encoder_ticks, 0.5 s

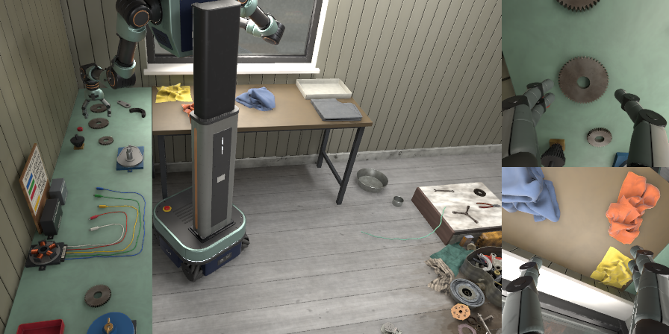R joints -13 52 122 51 -97 -65, 352 -379 271, 0 0 -100, 0 100 0, 126, tips 0 -75 146, 12 74 147, -12 74 147. L joints 17 4 62 4 -79 57, 497 276 60, 0 0 -100, -52 -86 0, 92, tips 0 54 148, 12 -55 148, -12 -55 148. Torso joints 821. Base. Camera -1252 921 1123, 55 -57 -61, -67 -74 8
1900,2644,3438,2630,942,1310,126,0,-75,146,12,74,147,-12,74,147,2241,2099,2751,2098,1151,2692,92,0,54,148,12,-55,148,-12,-55,148,821,0,0,2048

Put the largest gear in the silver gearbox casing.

1901,2644,3437,2630,941,1310,126,0,-75,146,12,74,147,-12,74,147,2247,2100,2734,2098,1165,2690,108,0,64,145,12,-62,146,-12,-62,146,821,0,0,2048
